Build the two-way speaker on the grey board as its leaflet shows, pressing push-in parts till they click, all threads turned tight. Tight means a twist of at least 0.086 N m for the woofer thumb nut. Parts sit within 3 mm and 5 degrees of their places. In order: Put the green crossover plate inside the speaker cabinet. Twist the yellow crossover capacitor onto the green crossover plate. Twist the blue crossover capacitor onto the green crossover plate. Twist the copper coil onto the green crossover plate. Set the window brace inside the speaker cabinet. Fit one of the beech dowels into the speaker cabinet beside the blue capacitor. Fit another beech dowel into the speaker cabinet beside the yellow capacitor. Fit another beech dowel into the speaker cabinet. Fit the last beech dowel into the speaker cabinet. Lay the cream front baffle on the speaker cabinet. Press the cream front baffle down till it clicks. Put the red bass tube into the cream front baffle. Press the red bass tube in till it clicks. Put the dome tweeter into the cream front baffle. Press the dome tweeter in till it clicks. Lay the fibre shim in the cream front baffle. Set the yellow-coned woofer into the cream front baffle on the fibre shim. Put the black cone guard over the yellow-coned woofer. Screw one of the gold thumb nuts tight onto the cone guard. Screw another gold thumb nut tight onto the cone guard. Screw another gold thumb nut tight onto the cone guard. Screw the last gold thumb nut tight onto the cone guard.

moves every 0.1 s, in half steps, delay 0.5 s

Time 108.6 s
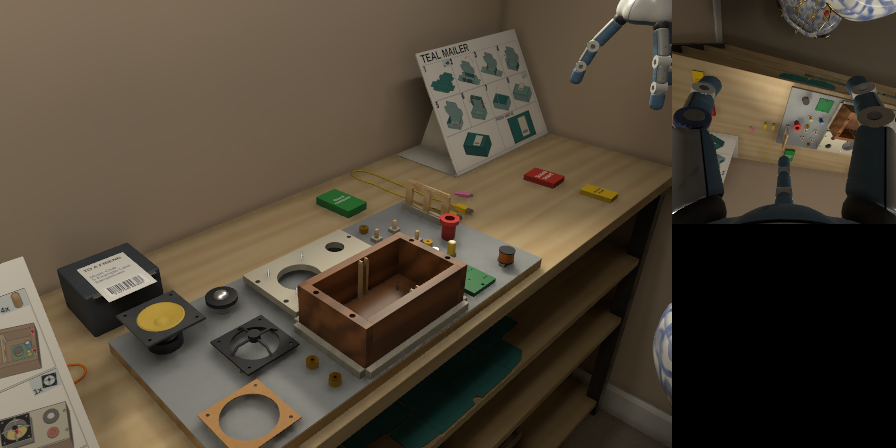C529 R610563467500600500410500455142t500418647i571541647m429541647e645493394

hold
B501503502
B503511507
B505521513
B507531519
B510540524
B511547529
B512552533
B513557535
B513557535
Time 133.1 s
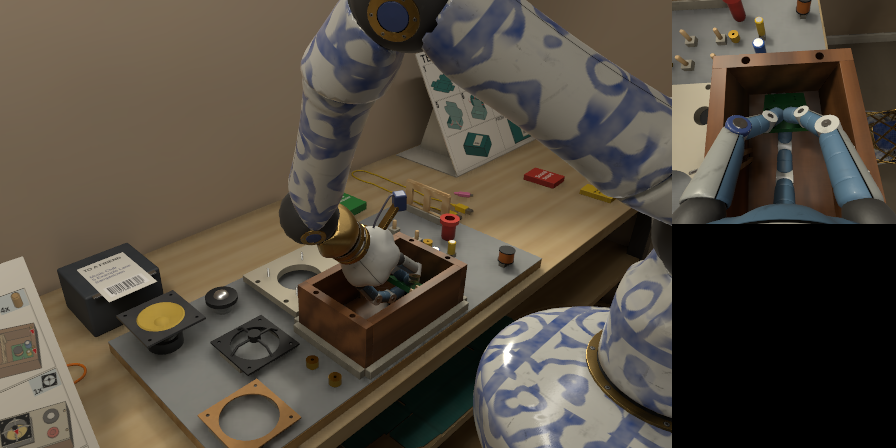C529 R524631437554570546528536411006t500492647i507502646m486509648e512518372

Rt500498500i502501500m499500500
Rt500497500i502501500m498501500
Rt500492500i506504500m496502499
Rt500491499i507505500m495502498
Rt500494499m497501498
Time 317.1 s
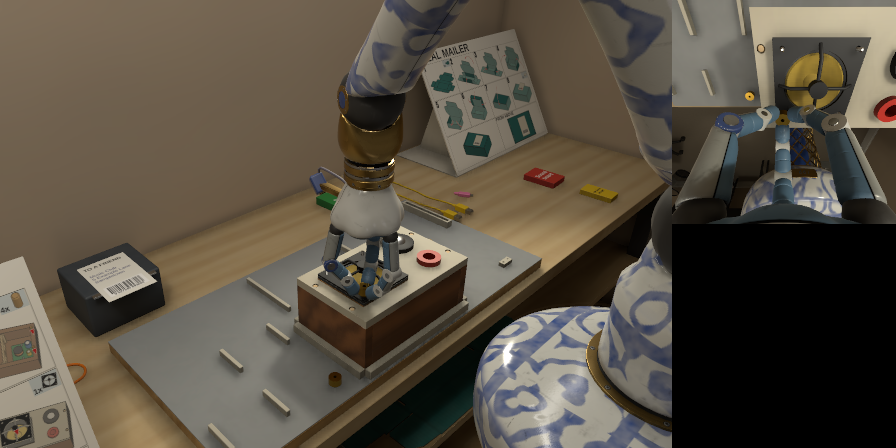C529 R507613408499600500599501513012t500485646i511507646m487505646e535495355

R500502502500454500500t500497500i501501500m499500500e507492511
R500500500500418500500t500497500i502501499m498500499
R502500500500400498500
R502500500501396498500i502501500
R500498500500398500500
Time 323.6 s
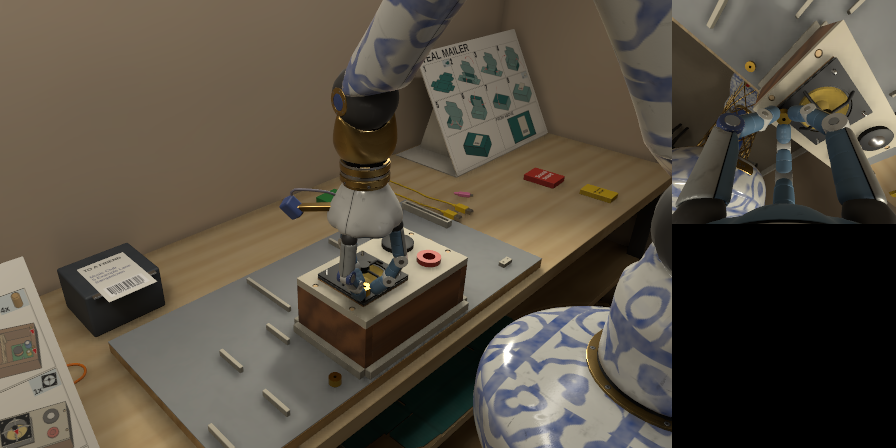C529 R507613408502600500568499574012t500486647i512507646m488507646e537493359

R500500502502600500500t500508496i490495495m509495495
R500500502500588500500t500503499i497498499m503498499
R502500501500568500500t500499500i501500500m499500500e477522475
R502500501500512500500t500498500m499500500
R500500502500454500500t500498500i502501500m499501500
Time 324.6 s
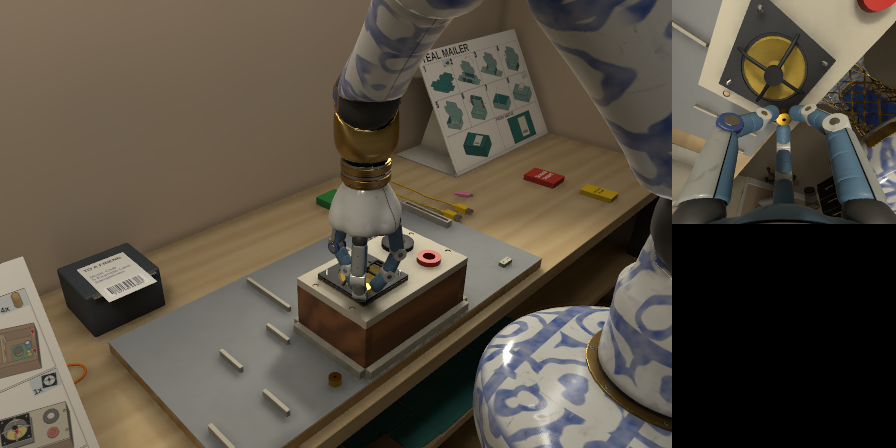C529 R507613408501600499580499440016t500484647i513508647m485507647e528500348

R500498500498396500500
R500500500498396500500m500501501
R502500500498396500500
R500500498498398500500i501501500
R500500498498396500500e517492519
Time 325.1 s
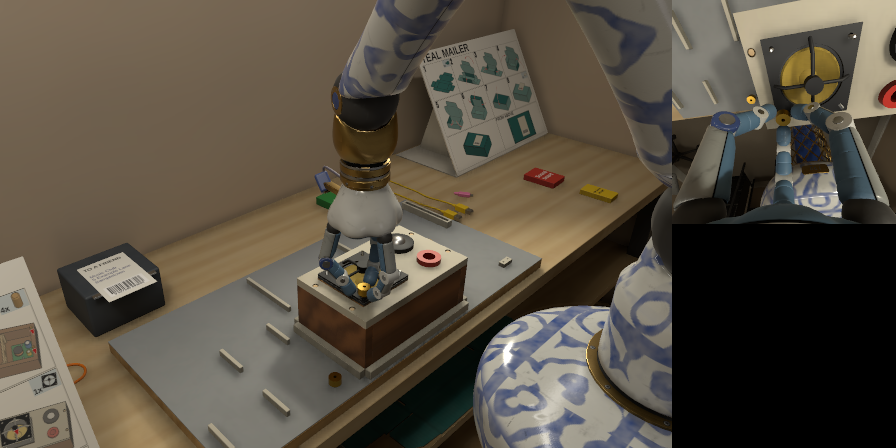C529 R507613408501600500598499519021t500481647i516509647m484509646e534495355

R500498500498396500500
R502498500500398500500
R500500502500398500500
R500500500498396500500
R500500500498396500500
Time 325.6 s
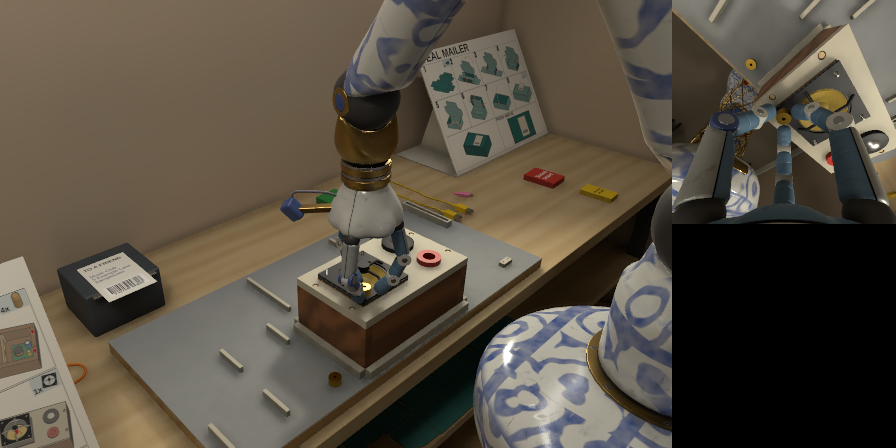C529 R507613408501600500538500592022t500481647i516509647m483510647e540491363

R500500500498396500500
R500500500498398500500
R500500500498398500500
R500498500500398500500e507498511
R500498500500396500500
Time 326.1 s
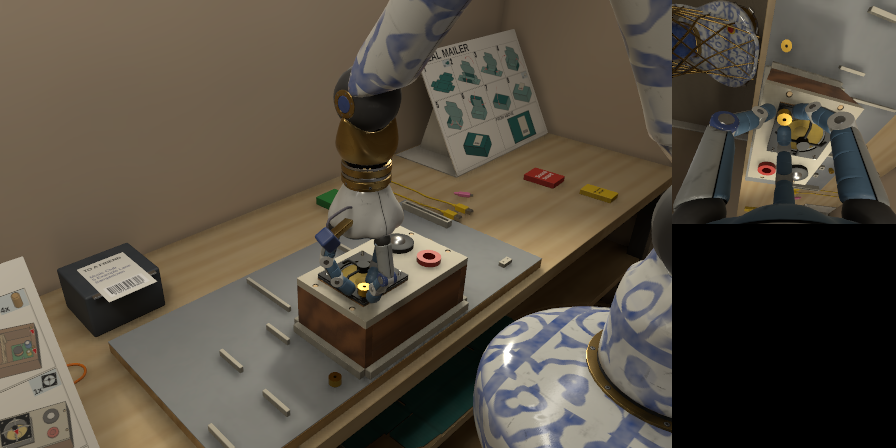C529 R507613408501600500435500576023t500481647i517510647m483510647e546489370

R500500498498396500500
R500500500498396500500
R500500502500396500500
R500500500500394500500
R500500500498396500500
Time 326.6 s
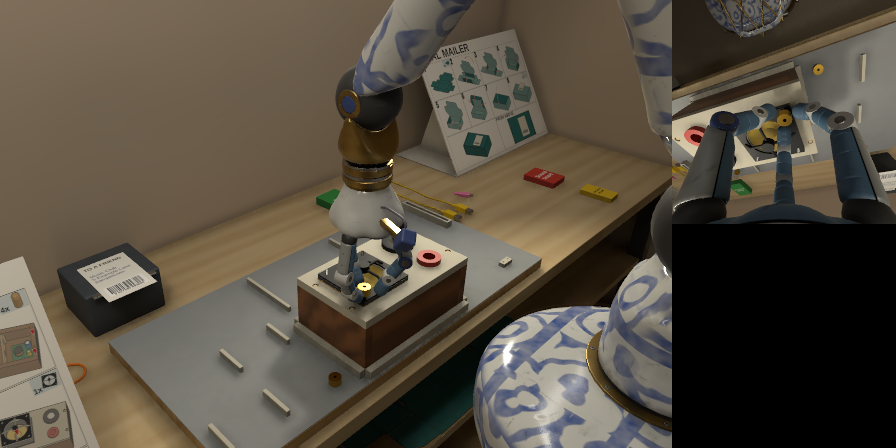C529 R507613408500600500400500498023t500481647i517510647m483510647e548489374

R500498500498396500500
R500500500500398500500
R500500500500400500500t500503500i498498500m503498500e506502509
R500500500498410500500t500506500i496497500m505497500
R500498500498426500500
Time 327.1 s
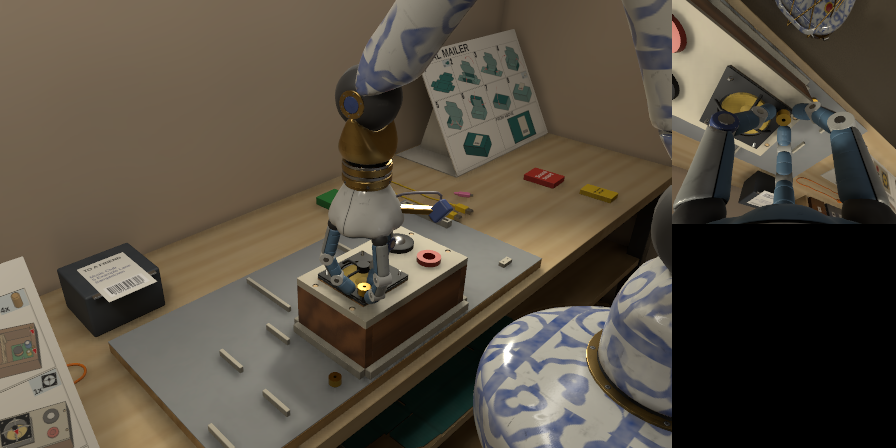C529 R507613408500600500456500410023t500481647i517510647m483510647e551488380

R500500500500458500500t500506500i495498500m505497500
R501500498500486500500t500500499i495498500m505497500
R501500498t500503498i497499498m504498498
Rt500508496i493496495m508496495
R500500500500506500500t500513494i488493493m513494492
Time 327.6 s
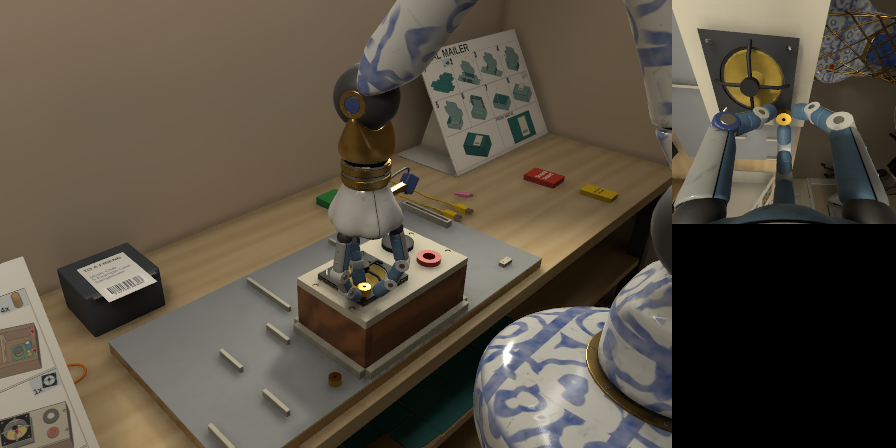C529 R507613408501600499544499410017t500484647i515508647m486508647e553489383

R500500500500530500500t500514493i487493492m515493491
R500500500500560500500t500513494i487493493m514492492
R501498498502584500500
R501498498502598500500i486495493m513490492
R500500500502604500500
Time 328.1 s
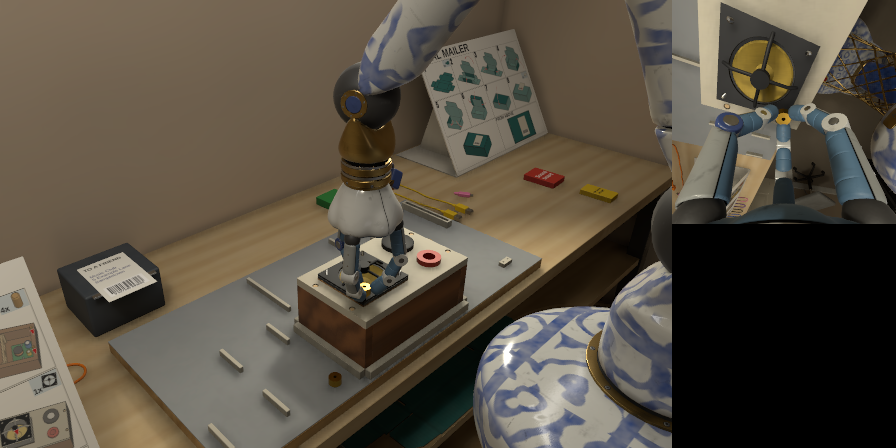C529 R507613408501600499554499416013t500485647i513507646m488506647e554489383

R500498500500604500500
R500498500500604500500
R500500500502604500500
R500498498501604498500e485500479
R500498500500604500500
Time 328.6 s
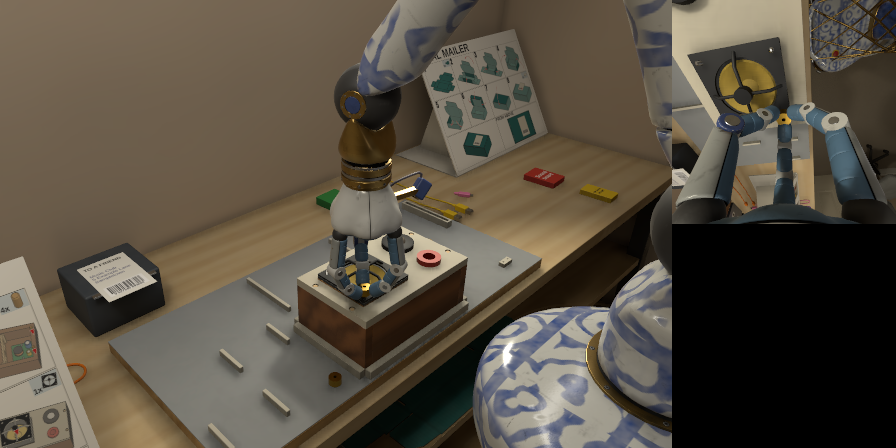C529 R507613408501600500488500401012t500486647i513505646m489507647e552489380

R500500500500602500500
R502498500502602500500
R500498500502604500500i486496493m513489491
R500500500500604500500
R500500500500604500500
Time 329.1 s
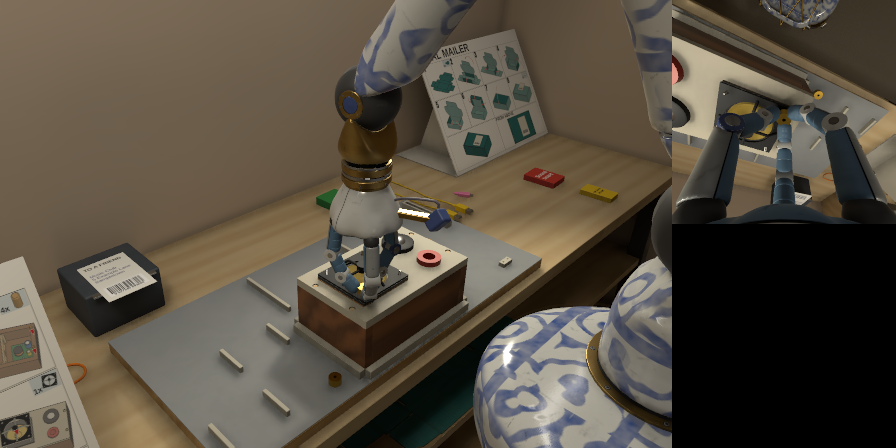C529 R507613408501600500415501448012t500486647i513506646m488507647e549489376

R500498500502602500500e484504475
R500498500502604500500
R500500500502604500500
R502498501500602500500
R502498501500604500500
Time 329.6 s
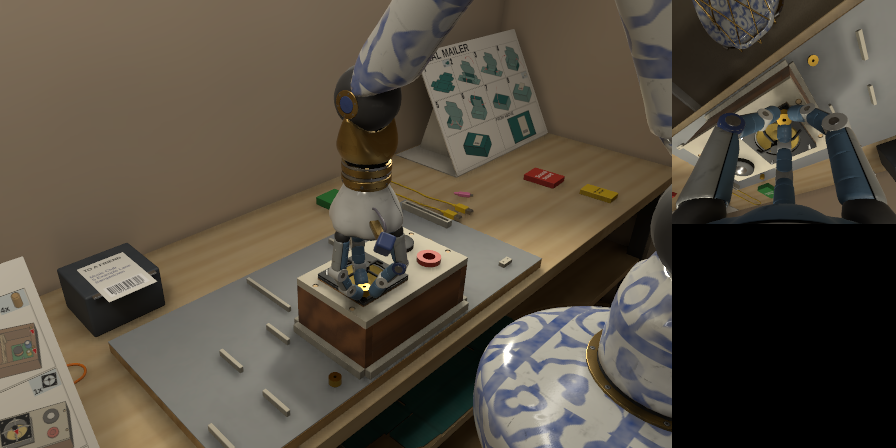C529 R507613408501600500414501551012t500486647i512506646m488507647e546489371

R502500501502604500500
R502498501502604500500
R502498500502604500500
R502500501502606500500e478514468
R502498501502606500500
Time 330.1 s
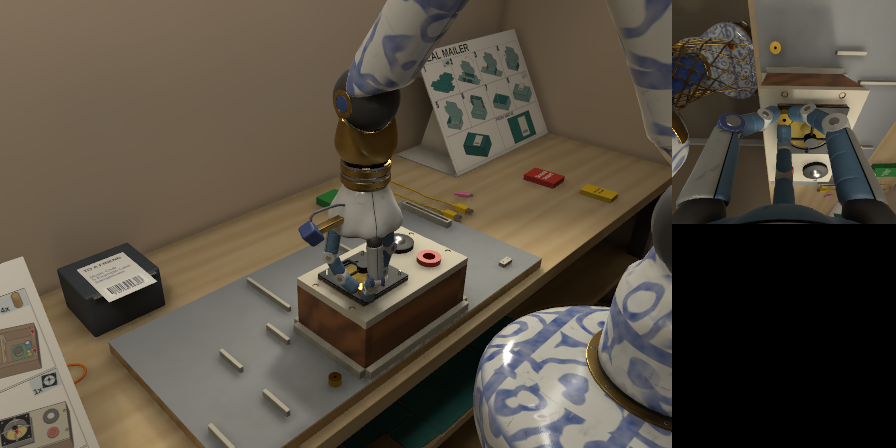C529 R507613408501600500485501599012t500486647i512507646m488507647e542490366

R502498500502604500500
R502500501502602500500
R502498500500602500500
R502498500500604500500
R502500501502602500500t500509496i490497496m511492494
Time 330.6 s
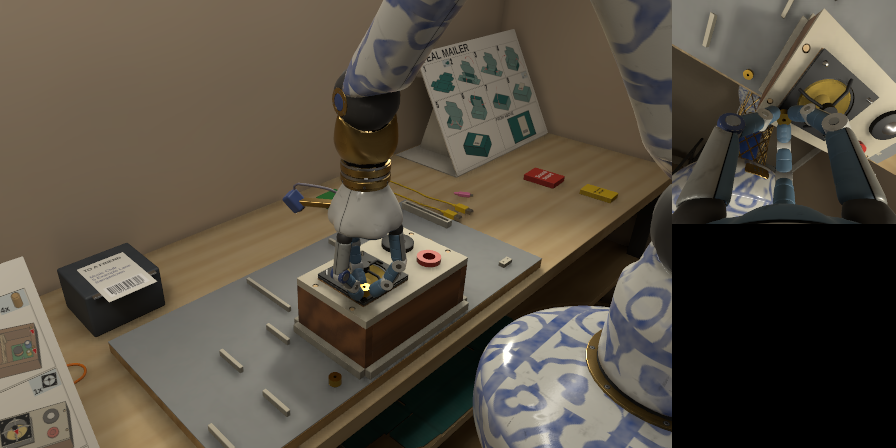C529 R507613408501600500575500567012t500486647i512507646m488507647e537493359

R502498500502592500500t500503499i497499499m504497498e472526464
R502498500502570500500t500499500i501500500m500501500
R502500500500512500500t500499500i501500500m499501500
R502500500500454498500t500498499i501501499m498501499
R500500502500418498500t500498499i502502499
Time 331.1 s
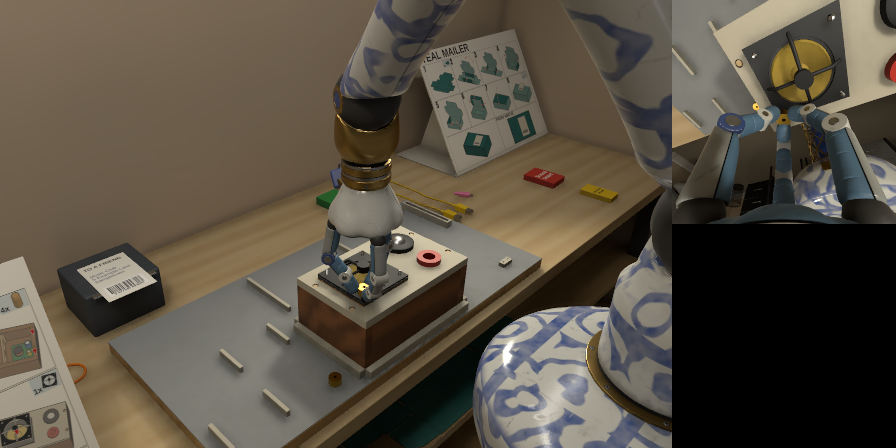C529 R507613408501600499594499465012t500486647i512506646m487507647e530499350

R500500500498400500500t500497500i503502500m497502500
R500498500498396500500t500497500i502501500
R500498500498396500500t500498500i501501500m498501500
R500500500498396500500i501501501
R500500500498398500500
